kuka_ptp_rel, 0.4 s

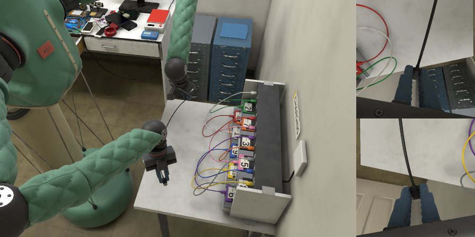R joints 99 51 -124 123 -116 76 -44, 644 -286 138, 17 -26 -95, 85 53 0, 15. L joints 99 33 -119 120 -106 80 -31, 647 114 169, 16 27 -95, -86 51 0, 11. Torso joints 803. Base. Camera 842 -772 1080, -17 63 -76, 97 23 -3

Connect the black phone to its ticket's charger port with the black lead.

R: PTP_REL {A1 4.55, A2 1.92, A3 -0.17, A4 0.79, A5 1.01, A6 -2.98, A7 -17.10}
R: GRIP(0.0)
L: PTP_REL {A1 2.54, A2 -2.94, A3 2.64, A4 -3.29, A5 1.26, A6 -2.29, A7 -16.82}
L: GRIP(0.0)
SET_torso({t1 -1.7})
